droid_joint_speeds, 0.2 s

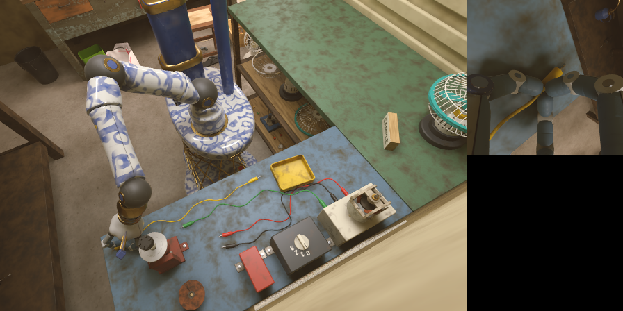R joints -89 -45 -111 106 -84 62 156, 406 -435 11, 7 -54 -84, -81 -52 27, 5, tips 0 -11 131, 8 5 130, -9 5 131. Torso joints 402. Base. Camera 713 -155 775, -47 18 -86, 45 89 -7

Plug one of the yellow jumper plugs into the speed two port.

[0.06, 0.07, 0.10, -0.13, 0.16, 0.07, -0.20, 1.00, 0.000, 0.000, 0.000, 0.000, 0.000, 0.000, 0.000, 0.000, 0.000, 0.000, 0.000, 0.000, 0.00]
